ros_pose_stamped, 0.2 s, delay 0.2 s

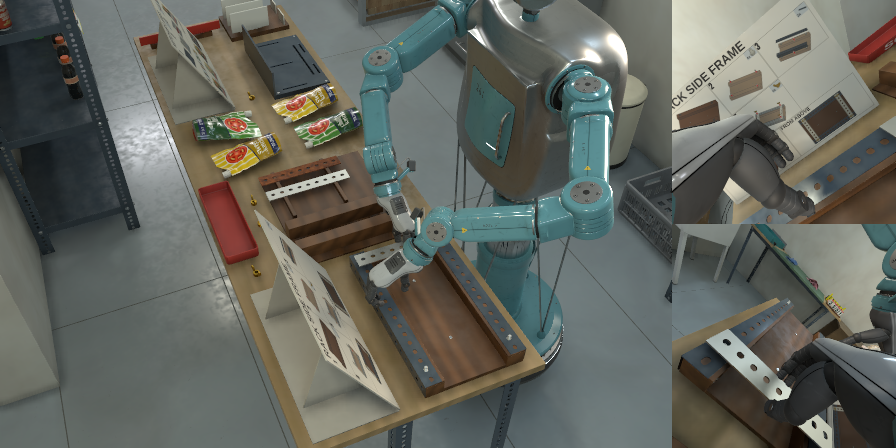R 442 176 915, 2 2 -100, -1 100 2, 32, tips 16 23 124, 21 70 125, 4 70 126. L 562 335 962, -1 -10 -100, -100 -6 1, 49, tips 16 3 124, 21 -61 125, 4 -61 125. Base. Camera 997 1253 2178, -24 -67 -70, -93 37 -3
right_pose: {position: {x: 0.4422, y: 0.1760, z: 0.9146}, orientation: {x: -0.007, y: 1.000, z: 0.011, w: 0.011}}
right_gripper: {position: 0.0320}
right_thumb: {thumb_x: 0.0158, thumb_y: 0.0228, thumb_z: 0.1243}
right_index: {index_x: 0.0211, index_y: 0.0698, index_z: 0.1251}
right_middle: {middle_x: 0.0039, middle_y: 0.0697, middle_z: 0.1255}
left_pose: {position: {x: 0.5625, y: 0.3355, z: 0.9617}, orientation: {x: 0.727, y: -0.685, z: 0.031, w: 0.037}}
left_gripper: {position: 0.0486}
left_thumb: {thumb_x: 0.0156, thumb_y: 0.0026, thumb_z: 0.1243}
left_index: {index_x: 0.0207, index_y: -0.0610, index_z: 0.1250}
left_middle: {middle_x: 0.0039, middle_y: -0.0611, middle_z: 0.1253}
base: {forward: 0.0000, left: 0.0000, turn_left: 0.000}

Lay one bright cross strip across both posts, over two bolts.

right_pose: {position: {x: 0.4422, y: 0.1756, z: 0.9076}, orientation: {x: -0.006, y: 1.000, z: 0.012, w: 0.012}}
right_gripper: {position: 0.0170}
right_thumb: {thumb_x: 0.0163, thumb_y: 0.0311, thumb_z: 0.1229}
right_index: {index_x: 0.0210, index_y: 0.0649, index_z: 0.1240}
right_middle: {middle_x: 0.0040, middle_y: 0.0660, middle_z: 0.1245}
left_pose: {position: {x: 0.5624, y: 0.3357, z: 0.9618}, orientation: {x: 0.727, y: -0.685, z: 0.031, w: 0.037}}
left_thumb: {thumb_x: 0.0152, thumb_y: 0.0029, thumb_z: 0.1241}
left_index: {index_x: 0.0205, index_y: -0.0613, index_z: 0.1247}
left_middle: {middle_x: 0.0039, middle_y: -0.0610, middle_z: 0.1253}
